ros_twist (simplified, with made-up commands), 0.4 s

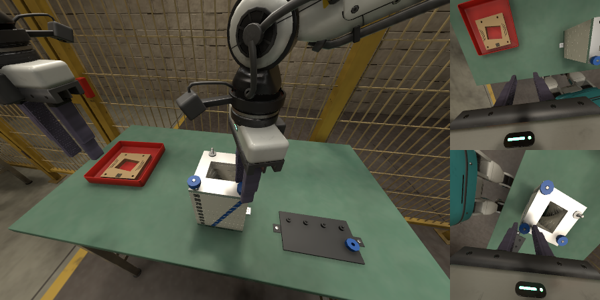R 344 -35 204, 0 0 -100, 98 18 0, 40. L 388 306 262, 0 0 -100, -14 -99 0, 46. Base. Head 1 41. Camera 154 2 472, 76 1 -65, 2 -100 0

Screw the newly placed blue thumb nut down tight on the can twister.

right_twist: {linear: {x: 0.000, y: 0.000, z: 0.000}, angular: {x: 0.01, y: 0.00, z: 0.28}}
right_gripper: {position: 0.040}
left_twist: {linear: {x: 0.000, y: 0.000, z: 0.000}, angular: {x: 0.00, y: 0.00, z: 0.00}}
left_gripper: {position: 0.046}
cmd_vel: {linear: {x: 0.000, y: 0.000}, angular: {z: 0.000}}
head: {pan: 0.00, tilt: 0.00}
